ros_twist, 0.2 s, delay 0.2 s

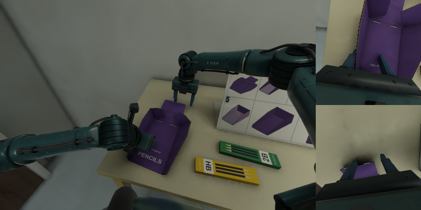R 574 -251 887, 0 -3 -100, -58 -81 3, 68. L 403 -36 877, 44 -34 -83, -59 -81 2, 60. Base. Camera 111 -18 1287, 75 -17 -64, -22 -98 0

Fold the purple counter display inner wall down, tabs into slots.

right_twist: {linear: {x: -0.028, y: 0.015, z: 0.046}, angular: {x: 0.00, y: 0.00, z: 0.00}}
right_gripper: {position: 0.068}
left_twist: {linear: {x: 0.000, y: 0.000, z: 0.000}, angular: {x: 0.00, y: 0.00, z: 0.00}}
left_gripper: {position: 0.060}
cmd_vel: {linear: {x: 0.000, y: 0.000}, angular: {z: 0.00}}
